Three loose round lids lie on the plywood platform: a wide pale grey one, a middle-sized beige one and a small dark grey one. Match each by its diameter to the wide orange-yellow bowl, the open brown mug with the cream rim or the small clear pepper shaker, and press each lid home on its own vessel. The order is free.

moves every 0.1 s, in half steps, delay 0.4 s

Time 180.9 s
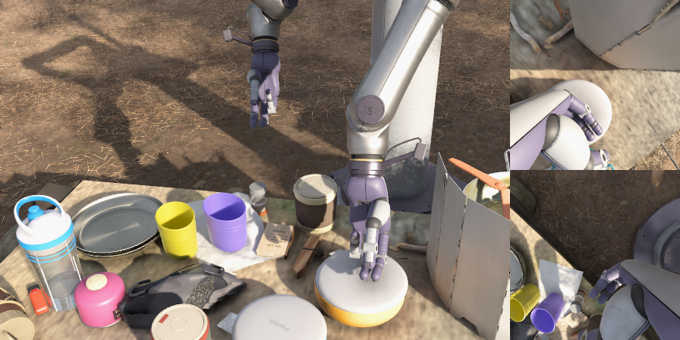C532 R492640534490524404503597524050t517519636i526585638m505585638r489531588 L539656420479535409482407468024t518469636i524429638m505428638r489469588

L535506521492484488500
L542506526495486489500
L549506532496492493500
L551508531
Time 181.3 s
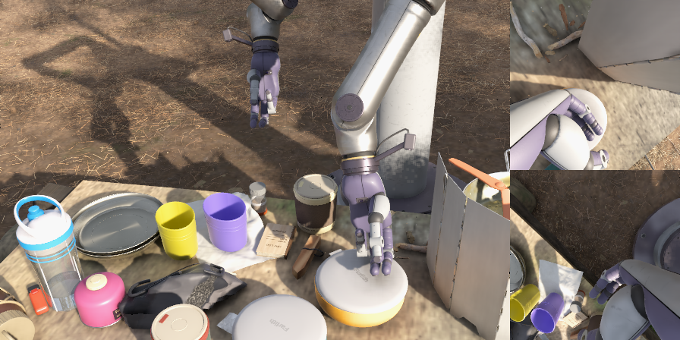C532 R492640534490524404503597524050t517519636i526585638m506585638r489531588 L544656423493531405476407471023t517468636i524429638m505429638r489469588

L544524525
L533540517
L518544509
L506538504
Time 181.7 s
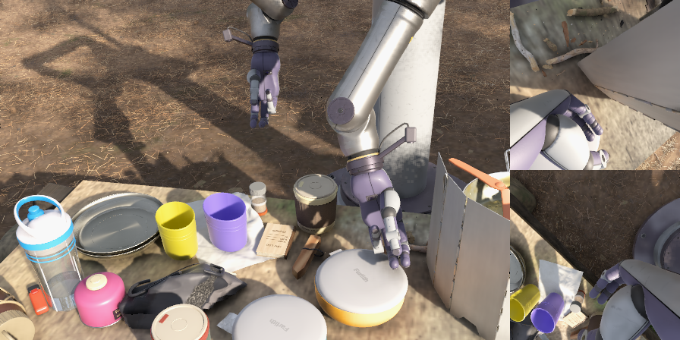C532 R492640534490524404503597524050t517519636i526585638m506585638r489531588 L553657428502528404472408473022t516468636i524429638m506429638r489469588

L501524502
hold
hold
hold
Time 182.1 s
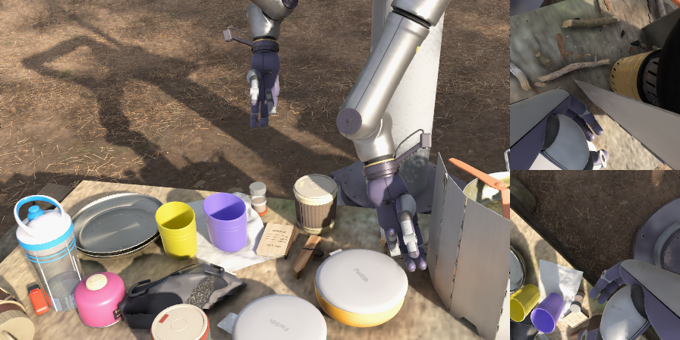C532 R492640534490524404503597524050t517519636i526585638m505585638r489531588 L560665432503528404472408473022t516468636i524429638m506429638r489469588

L496494500
L490492498
L487494497
L488498499
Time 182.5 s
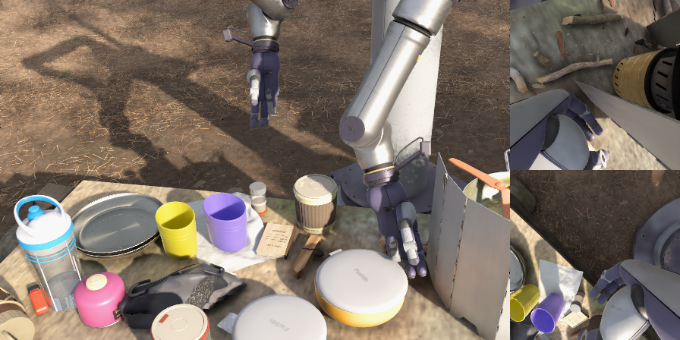C532 R492640534490524404503597524050t517519636i526585638m505585638r489531588 L560667432503528404472408473022t516468636i524429638m506429638r489469588

hold
hold
hold
L494480510t500506500i501494500m500493500
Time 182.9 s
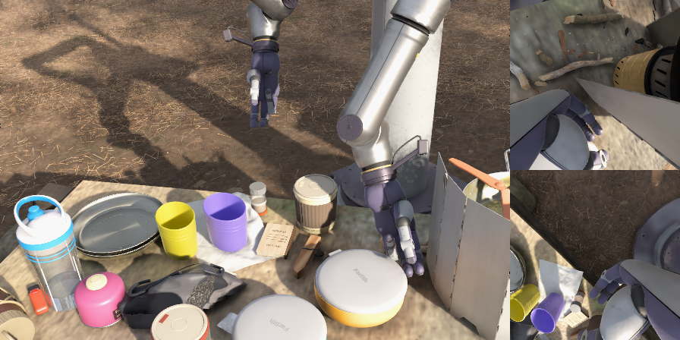C532 R492640534490524404503597524050t517519636i526585638m506585638r489531588 L558666432503528404472408473022t516468636i524429638m505429638r489469588

L488460521t500509500i501491500m500491500
L484446535
L480446550
L476454563
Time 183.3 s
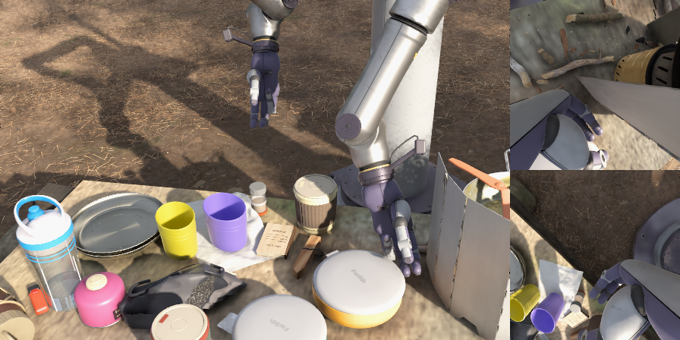C532 R492640534490524404503597524050t517519636i526585638m506585638r489531588 L558665432503528404472408473022t516468636i524429638m505429638r489469588

L477464571
L477468576
L477472576
L480476563
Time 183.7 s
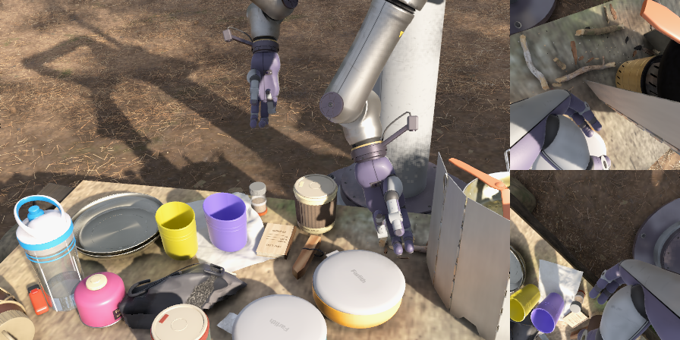C532 R492640534490524404503597524050t517519636i526585638m505585638r489531588 L553654441502528404472408473039t516476636i525420638m505421638r489469588

L485482550
L491490527
hold
L500500500
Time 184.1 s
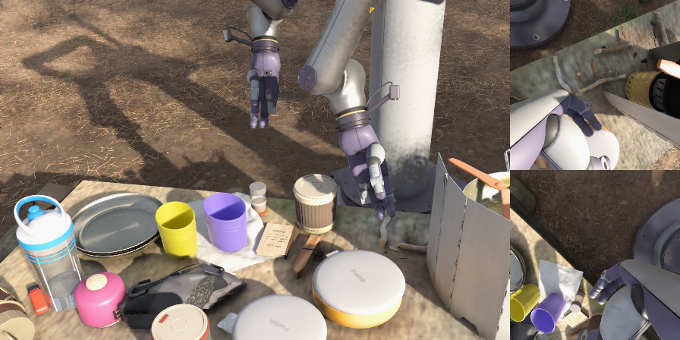C532 R492640534490524404503597524050t517519636i526585638m505585638r489531588 L548648457503528404472408473040t516477636i525420638m505420638r489469588

hold
hold
hold
hold
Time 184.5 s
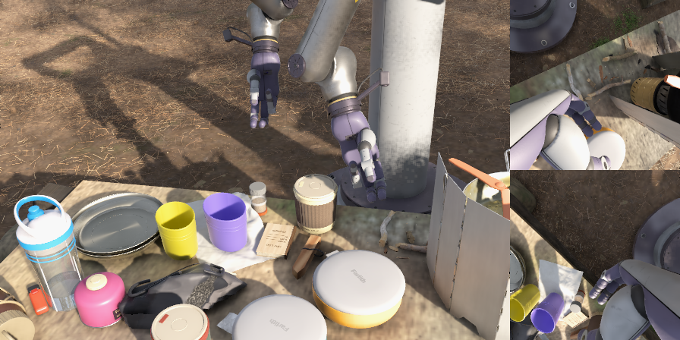C532 R492640534490524404503597524050t517519636i526585638m506585638r489531588 L547646462503528404472408473040t516477636i525420638m505420638r489469588

hold
hold
hold
hold
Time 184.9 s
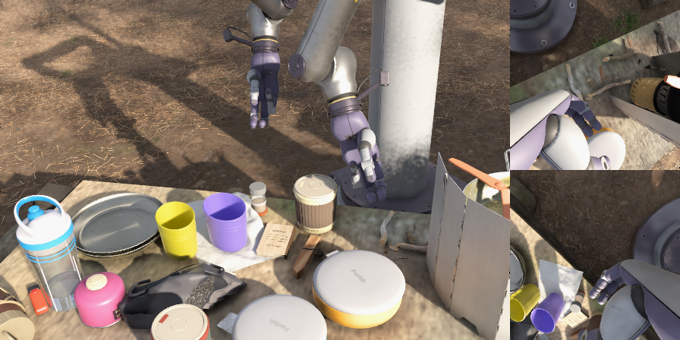C532 R492640534490524404503597524050t517519636i526585638m505585638r489531588 L547646462503528404472408473040t516477636i525420638m506420638r489469588

hold
hold
hold
hold
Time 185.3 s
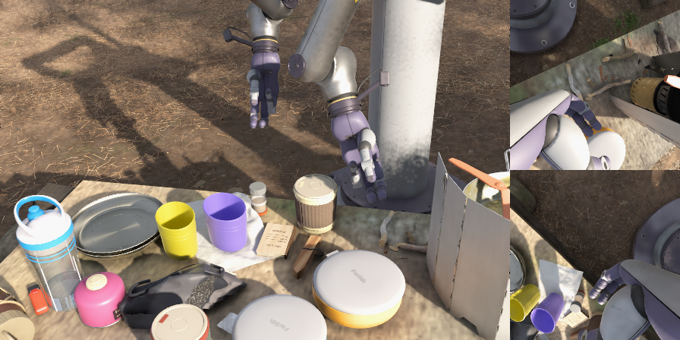C532 R492640534490524404503597524050t517519636i526585638m506585638r489531588 L547646462503528404472408473040t516477636i525420638m506420638r489469588

hold
hold
hold
hold
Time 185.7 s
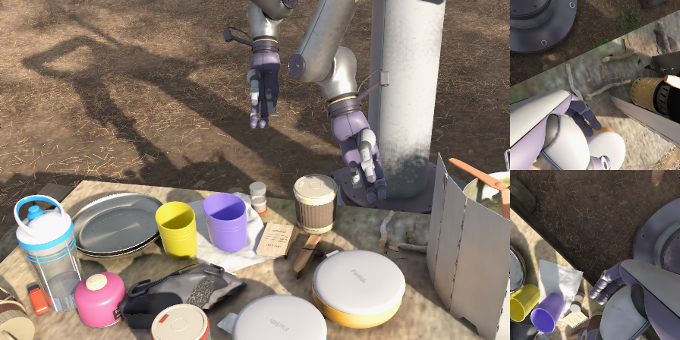C532 R492640534490524404503597524050t517519636i526585638m506585638r489531588 L547646462503528404472408473040t516477636i525420638m506420638r489469588

hold
